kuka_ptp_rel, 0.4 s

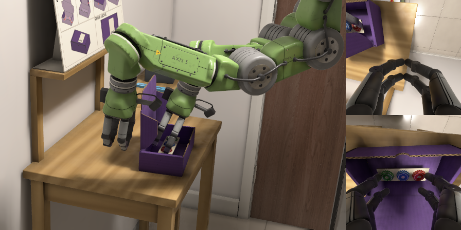R joints -57 -2 58 41 16 -103 -6, 418 195 877, 33 1 -94, -8 100 -1, 92, tips 18 -54 146, 18 54 147, -18 42 147, -18 -40 146. L joints 34 -7 65 52 65 -140 -62, 479 404 940, 11 -16 -98, -7 98 -17, 0, tips 18 9 144, 18 -5 145, -18 -7 144, -18 7 144. Torso joints 759. Base. Camera 63 1574 1498, 22 -90 -36, -96 -26 6

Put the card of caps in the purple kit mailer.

R: PTP_REL {A1 0.22, A2 2.23, A3 -4.12, A4 -1.89, A5 -2.27, A6 4.90, A7 -1.34}
R: GRIP(77.2)
R: SET_index({index_x 0.0, index_y 1.0, index_z -0.1})
L: PTP_REL {A1 0.07, A2 0.17, A3 -0.16, A4 -0.09, A5 -0.02, A6 0.07, A7 -0.12}
L: SET_thumb({thumb_x 0.0, thumb_y -19.6, thumb_z -10.3})
L: SET_index({index_x 0.0, index_y 26.2, index_z -16.5})
L: SET_middle({middle_x 0.0, middle_y 26.3, middle_z -16.1})
L: SET_ring({ring_x 0.0, ring_y -26.1, ring_z -16.1})
